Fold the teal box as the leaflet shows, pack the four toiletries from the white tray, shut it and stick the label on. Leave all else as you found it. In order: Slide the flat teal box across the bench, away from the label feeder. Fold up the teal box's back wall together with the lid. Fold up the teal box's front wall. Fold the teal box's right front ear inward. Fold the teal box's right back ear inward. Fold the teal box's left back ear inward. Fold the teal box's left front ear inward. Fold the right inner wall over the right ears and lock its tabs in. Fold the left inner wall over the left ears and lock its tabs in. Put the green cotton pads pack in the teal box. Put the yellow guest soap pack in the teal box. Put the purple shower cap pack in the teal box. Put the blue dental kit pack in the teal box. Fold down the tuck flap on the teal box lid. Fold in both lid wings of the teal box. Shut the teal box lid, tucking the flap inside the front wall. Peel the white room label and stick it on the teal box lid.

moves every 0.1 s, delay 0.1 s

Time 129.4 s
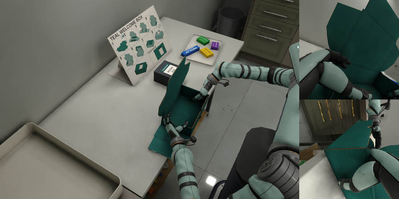C547 R556743485448582524454497411014t513526604i518552606m504553605e657721503 L528732439541517589586525455073t522504604i518419605m503419605e542726319

Lt478506496
Lt478505496
Lt480505496
Lt478503496
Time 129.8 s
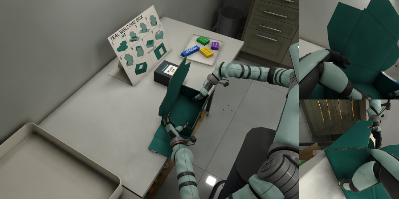C547 R556743485448582524454497411014t513526604i518553605m504553605e657721502 L528732439541518589586525455076t519507603i518419605m503419605e541725318

hold
R499502501 L509501505504501504500
R499503501 L512503507505501507500t480501496
R500503500 L510502505505500506500
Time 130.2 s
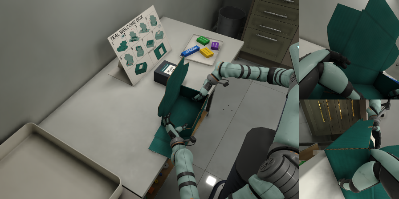C547 R555743485449582524454497411014t513526604i518553605m504553605e657721502 L528732439541518589586526455077t507508602i518419605m503419605e542727319

R500503500500500501500 Lt493499498
L508502504t493499498
Lt497501499
Lt497502499
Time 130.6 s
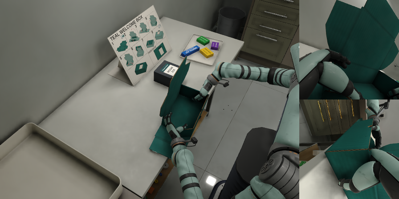C547 R556744485448582523454496411014t513526604i518553605m504553605e657721502 L529733439541518589584530455074t508506602i518419605m504419605e547731320

Lt500502498
Lt496503498i500498500m499498500
L511495506502500498500t498510498i500494500m499492500
L509491504500500493500t499513497i500493499m498489500
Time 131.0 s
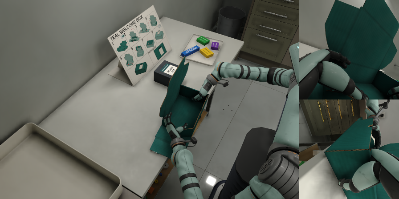C547 R555744485449583523454496411014t513526604i518553605m504553605e657721502 L529733439541518589584530455072t514503603i518418605m504419605e548732320

L506488501498499490500t496510497i500495499m499491500
R501501500 L503488498496499490500t497502500m500498500
R502500500 L501492497497500493500t499497502
Lt501495503
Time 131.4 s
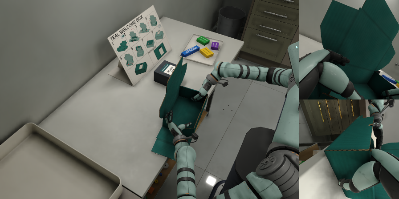C547 R555744486449583523454496411014t513526604i518553605m504553605e657721503 L531730440543517589587516454081t510515600i518413605m503408605e532716319

R501500499 L500498499500500500500
L500499499t503498501
hold
Lm500501500
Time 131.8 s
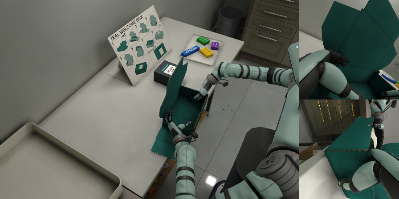C547 R555744486449583523454496411014t513526604i518553605m504553605e657721503 L531729440544517588588514454081t511511603i518412605m503410605e531714319

hold
hold
hold
L501500500
hold
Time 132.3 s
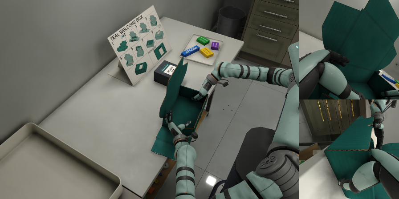C547 R555744485448582523454496411014t513526604i518553605m504553605e657721502 L531729439544517588588514454081t513510603i518412605m503410605e531714319

hold
hold
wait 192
Le503505500
Le510514499
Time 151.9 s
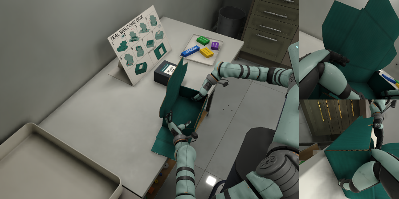C547 R555744485449583523454496411014t513526604i518553605m504553605e657721502 L531729440544517588588514454081t513510603i518412605m503410605e532714319

Le514518499
Le514517499
Le513516500
Le512514501
